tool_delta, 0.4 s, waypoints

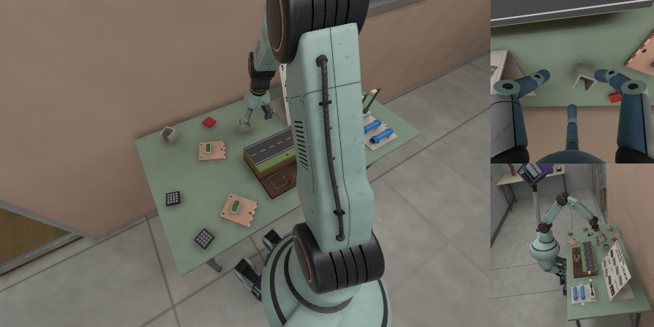R 40 577 614, -4 98 20, -99 -5 10, 77, tips 0 -47 146, 41 23 147, -40 23 147. Base. Camera 704, 0 84 55, 100 0 0

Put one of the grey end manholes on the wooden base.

R471548520517520482501t500500500i500500500m500500500 B500500500
